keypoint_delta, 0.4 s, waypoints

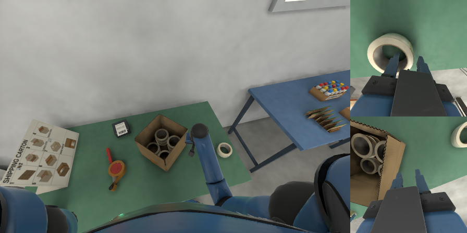R 99 728 350, -5 98 20, 99 7 -11, 36. L -674 940 -26, 0 100 0, 100 0 -7, 50. Base. Camera 978, 0 79 61, 100 0 0

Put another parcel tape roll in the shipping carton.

R500499500 L500500500451500503549500497 B500500500
